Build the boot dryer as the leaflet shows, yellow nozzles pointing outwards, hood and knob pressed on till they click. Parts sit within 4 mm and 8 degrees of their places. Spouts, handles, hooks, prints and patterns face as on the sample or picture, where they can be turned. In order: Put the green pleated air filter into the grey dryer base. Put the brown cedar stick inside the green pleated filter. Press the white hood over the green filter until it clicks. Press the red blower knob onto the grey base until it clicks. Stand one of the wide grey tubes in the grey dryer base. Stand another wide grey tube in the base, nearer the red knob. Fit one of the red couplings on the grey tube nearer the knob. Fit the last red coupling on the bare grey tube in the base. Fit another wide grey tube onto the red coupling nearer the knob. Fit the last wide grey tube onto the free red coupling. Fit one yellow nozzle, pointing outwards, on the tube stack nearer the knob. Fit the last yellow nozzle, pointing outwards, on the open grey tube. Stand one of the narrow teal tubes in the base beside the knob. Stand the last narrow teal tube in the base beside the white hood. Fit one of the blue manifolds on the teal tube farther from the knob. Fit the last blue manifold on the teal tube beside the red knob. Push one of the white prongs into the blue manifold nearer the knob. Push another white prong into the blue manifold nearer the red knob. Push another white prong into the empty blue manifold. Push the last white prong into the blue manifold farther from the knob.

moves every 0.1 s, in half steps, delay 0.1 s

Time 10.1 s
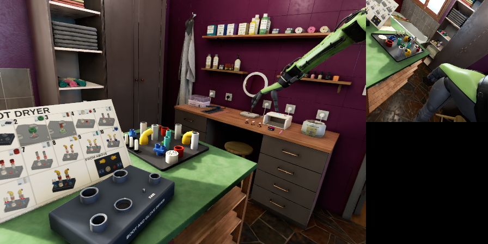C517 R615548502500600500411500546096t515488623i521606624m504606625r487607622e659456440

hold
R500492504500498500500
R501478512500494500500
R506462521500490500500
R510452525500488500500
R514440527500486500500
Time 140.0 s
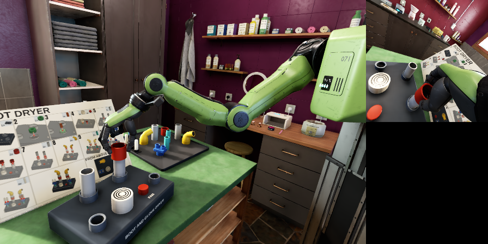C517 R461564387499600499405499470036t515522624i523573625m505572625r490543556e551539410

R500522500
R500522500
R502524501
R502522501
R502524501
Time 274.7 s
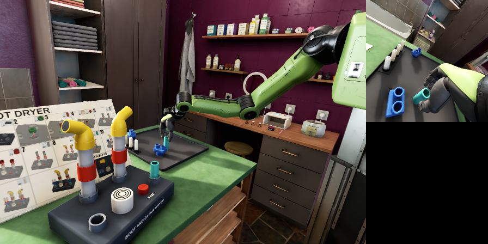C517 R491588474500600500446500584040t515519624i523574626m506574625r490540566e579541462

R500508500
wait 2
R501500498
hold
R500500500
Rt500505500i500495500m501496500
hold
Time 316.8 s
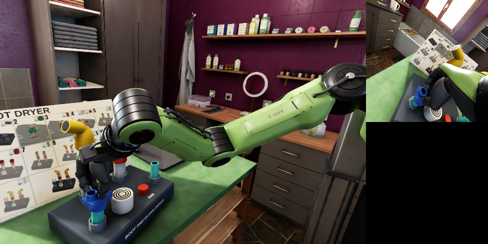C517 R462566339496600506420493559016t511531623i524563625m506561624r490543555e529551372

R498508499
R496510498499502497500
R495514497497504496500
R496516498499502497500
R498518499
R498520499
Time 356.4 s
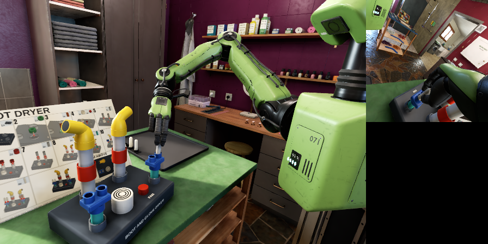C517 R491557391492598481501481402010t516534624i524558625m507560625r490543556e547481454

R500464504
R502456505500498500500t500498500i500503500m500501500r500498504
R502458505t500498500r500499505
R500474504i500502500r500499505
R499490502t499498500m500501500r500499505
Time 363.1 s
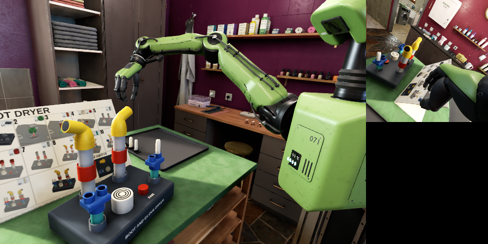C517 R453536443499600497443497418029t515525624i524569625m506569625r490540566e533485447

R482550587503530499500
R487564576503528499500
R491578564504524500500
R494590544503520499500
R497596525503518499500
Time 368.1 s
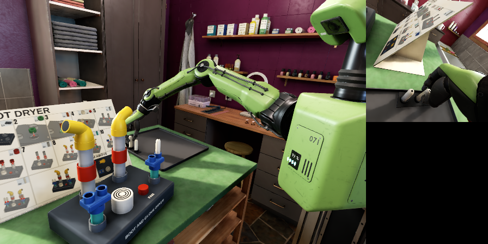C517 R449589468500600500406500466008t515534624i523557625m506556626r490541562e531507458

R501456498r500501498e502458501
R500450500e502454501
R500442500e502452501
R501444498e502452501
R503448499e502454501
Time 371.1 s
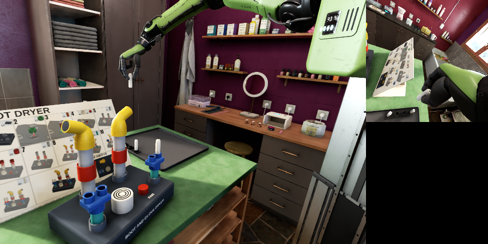C517 R449517468500600500406500467007t514534625i523557625m506556625r490542557e531435458

Ri500497499
Rr500501499
Rt500509497
hold
R503500495500496500500
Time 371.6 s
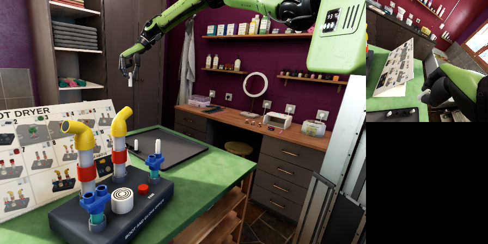C517 R449517468500600500406500467007t514534625i524557625m506556625r490543556e531434458

R509506478499490502500
R516514459498484504500
R523522440499480506500
R528528425498478508500
R533532414498478508500
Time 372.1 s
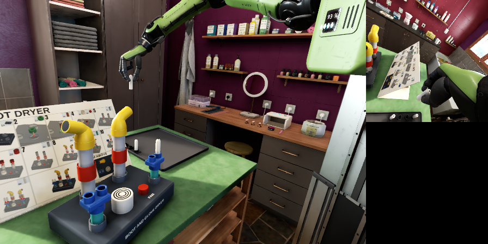C517 R451520460498600499410498457007t514534624i524557625m506556625r490543556e533434459

R540534408498482508500
R543534408497486510500
R547532409497492510500
R548528416497498510500
R549524428496504509500
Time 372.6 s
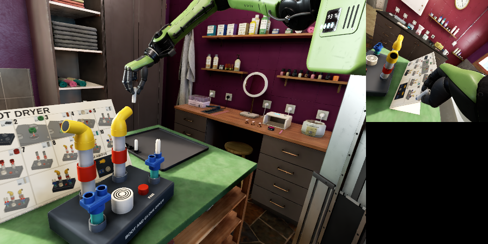C517 R461529437490599498417490445007t514534624i524557625m506556625r490543556e538435463

R547522441496510509500
R545520453498514508500
R543516463498516508500
R539510470497520510500
R535504479497524512500
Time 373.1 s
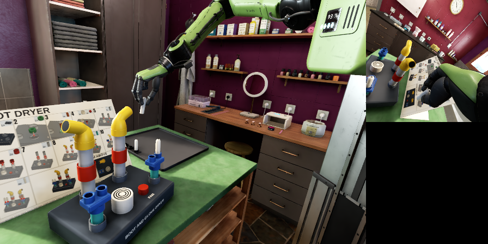C517 R473534422482598497414482453007t514534624i524557625m506556625r490543556e545442469

R529498492498526513500
R518494504497528514500
R509492513497532514500
R507494521498534513500
R506496523499534511500
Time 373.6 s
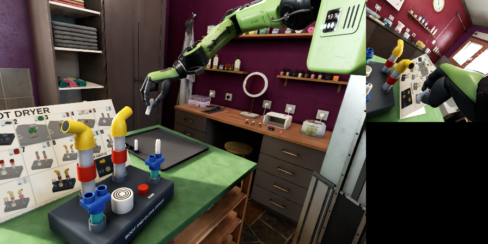C517 R479534420470595501407471476007t514534624i524557625m506556625r490543556e558458475

R510498520497534510500
R514500516496534507500
R519504511496536505500t501509498m499493497
R524508505496536500500
R529512494493534496500
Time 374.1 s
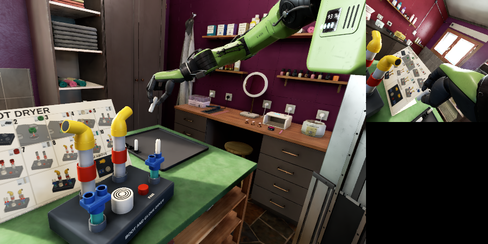C517 R482533426464593509407464507007t515534624i524557625m506556625r490543556e572482474

R529512487490534493500
R523514480490532488500
R514514476490530484500
R498514468489524481500
R490514457490514480500
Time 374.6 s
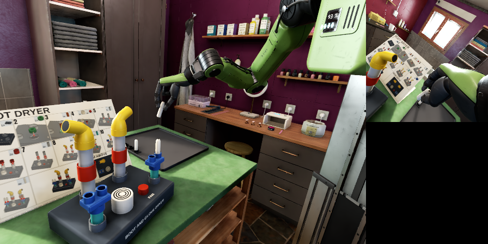C517 R489537422475596511411473537006t515534625i524557625m505555625r490543556e578514456

R494516439491500478500
R510518425491486478500
R529518418494474481500
R542516423495468487500
R547518432498466490500
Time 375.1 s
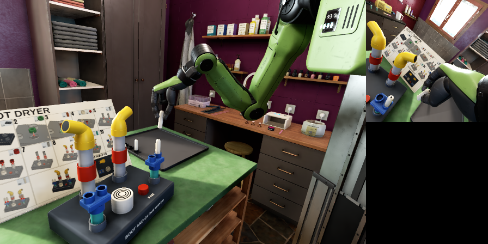C517 R491541406494600503407493535006t515534625i524557625m505555625r490543556e572533428

R542518441500468491500
R532514453500474491500
R520508468501482494500
R508504484t499508497
R503502495
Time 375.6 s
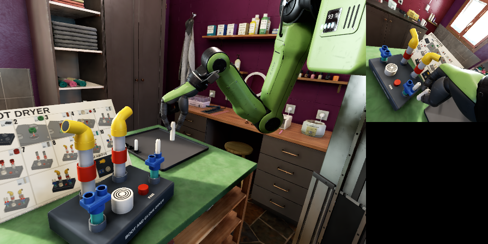C517 R501545392501600502401501511006t515534625i524557625m505555625r490543556e579539414

hold
hold
R501500498500500500500 B500500503
B500500514
B499500532
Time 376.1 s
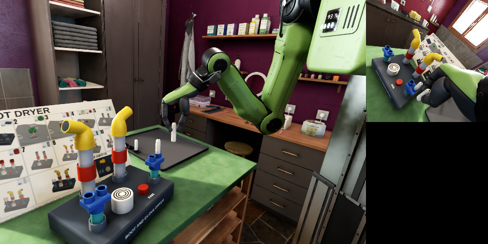C517 R501545391501600502400501509006t515534624i524557625m505555625r490543556e579539413

R498498499 B499500545
B500500547
R499500497 B500500535
B499500515
R501500503
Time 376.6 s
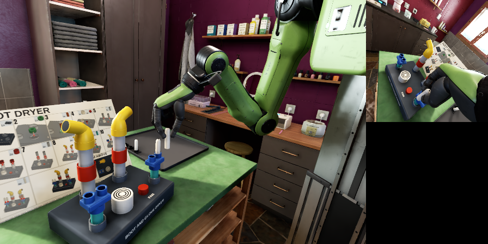C517 R497545376501600502400501496006t515534624i524557625m505555625r490543556e571539408

hold
hold
hold
hold
hold
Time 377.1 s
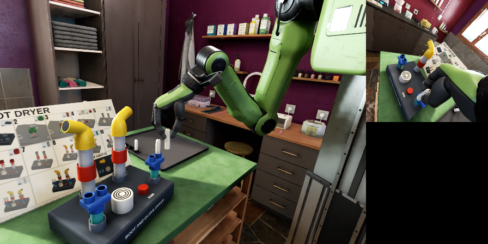C517 R497545376501600502400501496006t515534624i524557625m505555625r490543556e572539409

hold
R486504497499502502500
R467508495497504501500
R450514498503502499500
R445516507508500497500
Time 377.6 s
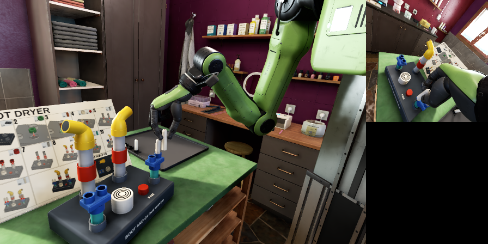C517 R494546376500600501400500497006t515534624i524557625m505555625r490543556e570539408

R458512513512496495500i499496499m501495498
R479506516514492494500
R492504516514490494500
R497504514513490495500
R499512511509492495500
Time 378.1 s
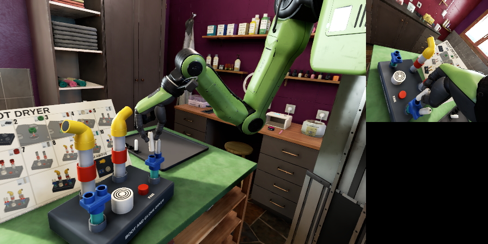C517 R485549379505599512400506493006t515534624i524557626m507554625r490543556e561538407

R499522506505494498500
R501524503503496499500
R502516501
R501510498
R501504498500500500500
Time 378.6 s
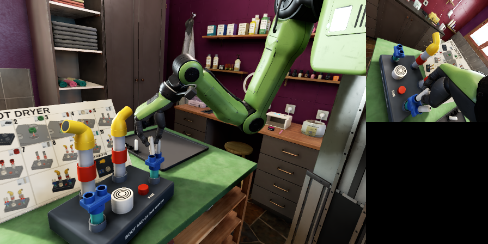C517 R485553381507598516401509488006t515534624i524557626m507554625r490543556e562538408

hold
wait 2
R499500502
R499502502499500502500
R499506502
R500508500
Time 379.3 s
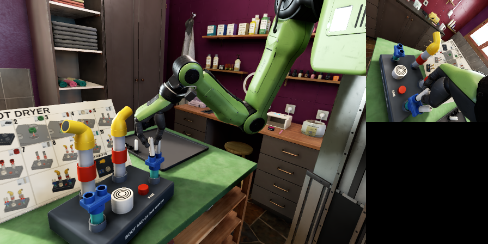C517 R485554381506598516401508488006t515534624i524557626m507554625r490543556e563538408

R500508500500498500500
R500510500
R500510500
R500510500
R500510500500498500500
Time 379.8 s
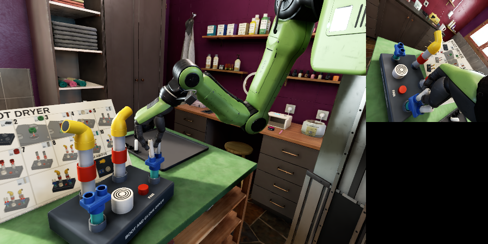C517 R485556381505599516401508487006t515534624i524557626m507554625r490543556e564538409

Rt501508498m499497498
hold
hold
R502502501t501504499i499497499m500499500
R502500501t500499500i500499500m501500500
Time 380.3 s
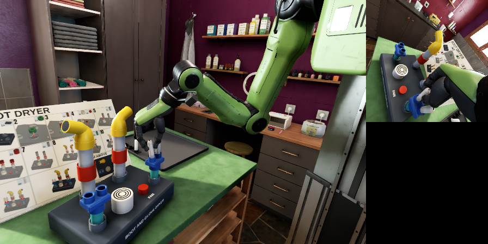C517 R485557381505599516401507486006t514534624i524557626m506553624r490543556e564538409

R502500501500502500500t500498500i500501500m501502500
R500498500t500497500i500503500m500503500
R498482495500500500500t500497500i500504500m500505501
R496466489500498500500t500496500i500506500m500509501r500499502
R495458487500496500500t501498500r500498506
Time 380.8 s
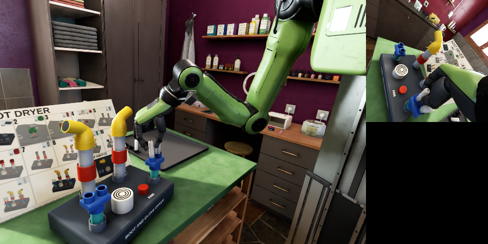C517 R485555381505599516401507487012t514531624i524560626m506556624r490543556e564538408

R496460489r500497507
R499474493r500498506
R499490497500500500500m500501500r500499504
Rr500500503
hold
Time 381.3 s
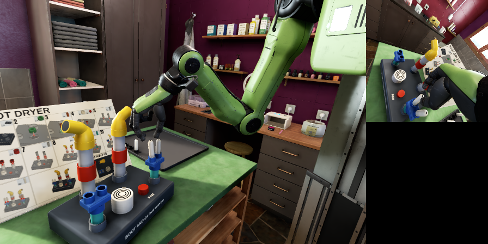C517 R484548379505599516401507485020t515529624i524565626m507564625r490540564e559538405

Rt500504500i499494499m500496500
R503500499t500505500i499493499
R504500500i500494500m500496500
R504500500t500504500i500496500m500495500
Rt500504500i500496500
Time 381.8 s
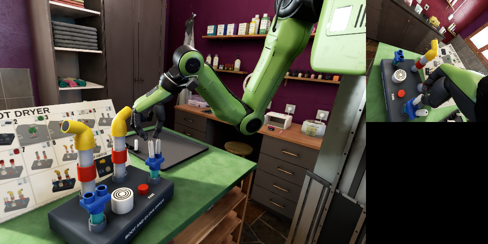C517 R485548379505599516401507485011t515533624i524558625m507560625r490540566e559538405

Rt500504500i500495500m500495500
Rt500504500i500495500m500495500
Rt500504500i500495500m500495500
Rt500504500m500496500
R502504501t500504500
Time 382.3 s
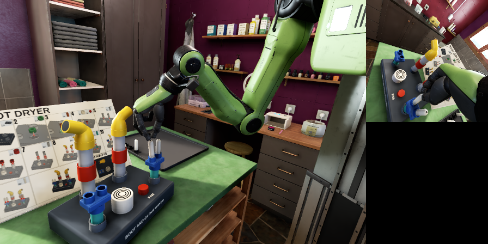C517 R485548379505599516401507485000t515539624i524552626m507552625r490540566e559538405

R502508501t500504499i499497499m499498499
R502512501t501509497i499495498m499495498r500500498
R501514503t501508497i499496498r500500497
R501514503t500504499i499498499m500498499r500500497
R500514504500502500500r500500497
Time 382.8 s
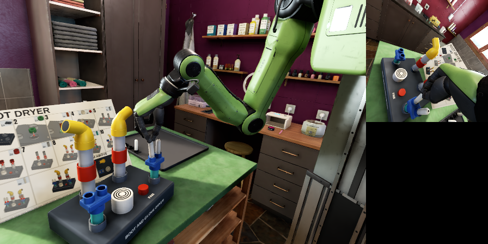C517 R485550379505599516401507485000t515542624i524550625m506550625r490540564e561538406

R502516505t501507498i499495499m500497499
R504522506t501508497i499494498r500501497
R504526506t501509497i498493498m500496498
R505526509t501510496m500495497r500501497
R505526509t501511496i497493498
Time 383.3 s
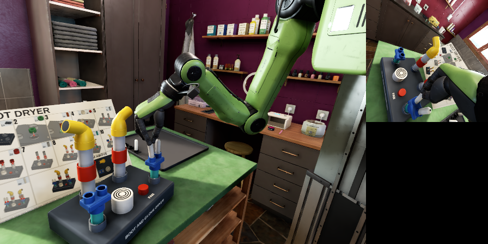C517 R485552379503599516401506486000t515543624i524550626m506549625r490541560e562538407

R503524508t501509497m499496499r500501498
Rt500506498i499496498m499499500
Rr500500501
hold
R502518505
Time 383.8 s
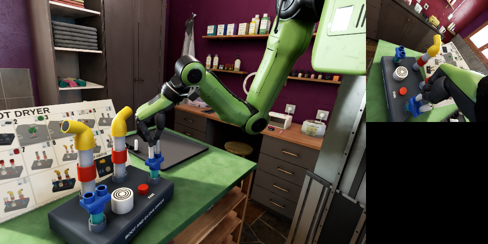C517 R486553380504599516401506486000t514541624i524548625m505548624r490542558e564539408

R504520506
hold
R501520507
hold
hold
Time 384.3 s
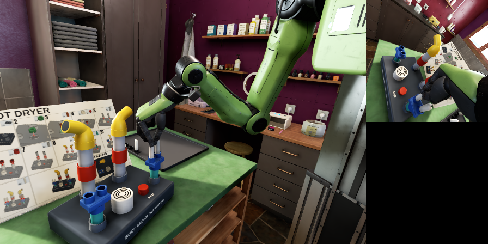C517 R486553380503599516401506486000t514541624i524548625m505549624r490542559e564539408

hold
hold
hold
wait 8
R503520508
R502522510502502496500
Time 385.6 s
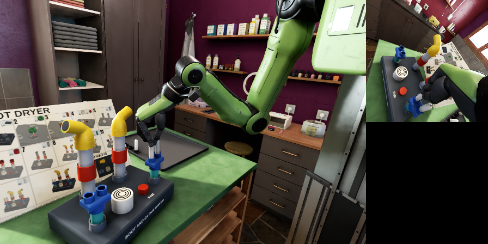C517 R486553380503599516401506486000t514541624i524548625m505549624r490542559e564539408

R503520513502504496500
R504518515502506496500
R506516519502506496500
R506512519502506496500
R505510513
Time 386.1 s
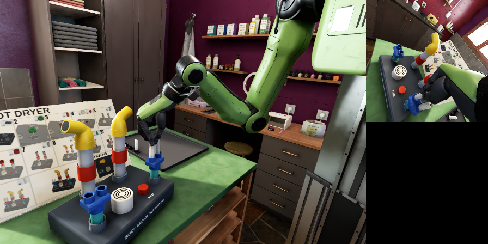C517 R486553382504599516401506489000t514541624i524548625m505549624r490542559e564538410

R501508507
R499506502
R498502499
R498502499501498498500
R498500499i499498499m500498499r500500501
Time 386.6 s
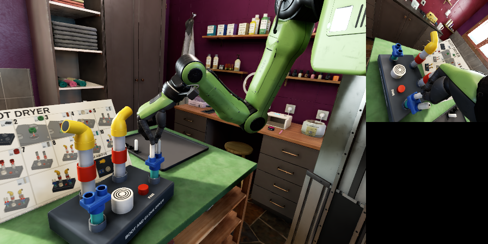C517 R486553382506599516401507490000t514541624i524547625m505549625r490542559e564538410

hold
hold
R500480500500502500500
R498456499500506500500t501502499i501504501m501503500r500499501
R496434498499508502500t501492500i502513502m501512501r500499504
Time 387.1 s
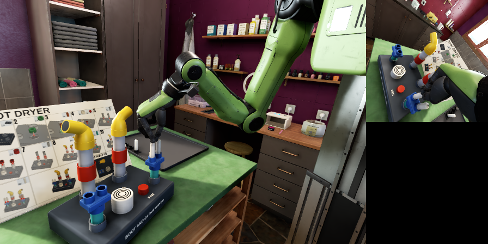C517 R486550382506598516401507491000t514541624i523547624m506549625r490542560e562538410

R492424498496512503500t501485500i501519501m500514500r500499505
R479424498492518507500t501485501i500514500m500516501r500499505
R462430499487524514500t500490500i499512499
R448438506485526517500
R437444516487528518500
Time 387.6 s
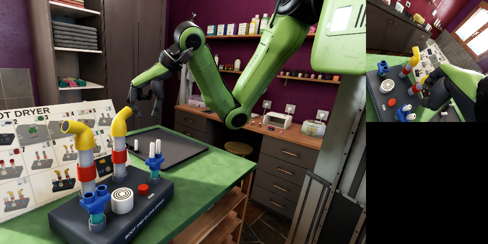C517 R480531382500600509400500506026t515526624i524566625m506568626r490540566e548535407

R428450534492530516500
R422456551497532512500
R426464564499536506500
R433472572499536502500
R444484577499536502500
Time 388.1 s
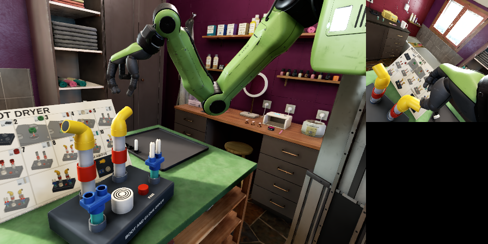C517 R461520393492600505407491535029t515525624i524569625m506569626r490540566e533526413

R455492578500536500500
R467502577498536499500
R474508576498538499500
R482516573498536499500
R487522572499536497500
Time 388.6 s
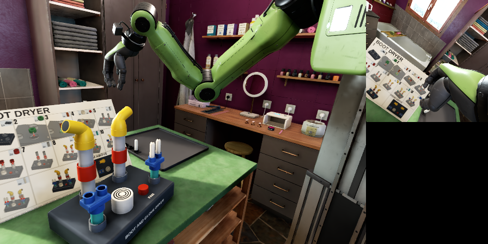C517 R451519413495600505424493565029t515525624i524569625m506569626r490540566e526517422

R495528569497536496500
R499532566497536496500
R502538563497536496500
R504544560498536499500
R505554563498536499500
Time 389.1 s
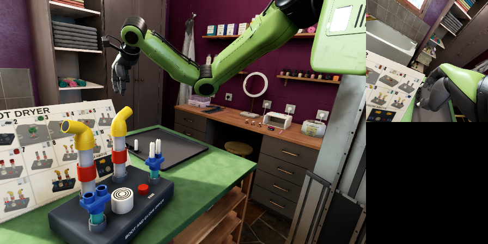C517 R450528430499600504449497586029t515525624i524569625m506569626r490540566e526513429

R503562566498536499500
R502572568498534499500
R502582568500530500500
R507590563499526502500
R509592558499522502500
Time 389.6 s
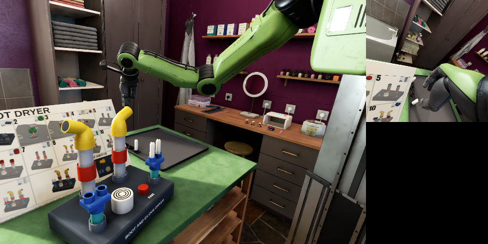C517 R451547448501600502477498597029t515525624i524569625m506569626r490540566e528512432

R516594550499516502500
R521594544499512502500
R523590536499508502500
R523582527497502501500
R515564514500492500500
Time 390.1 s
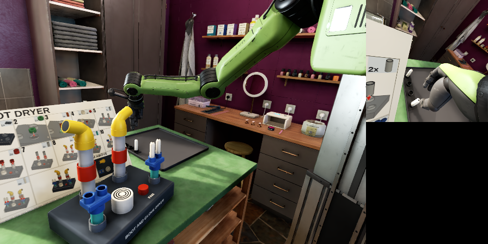C517 R455572459500600500490500599029t515525624i524569625m506569626r490540566e532515432

R506546505500486500500
R502530501500486500500
R501518498500490500500
R500508500
R500502500
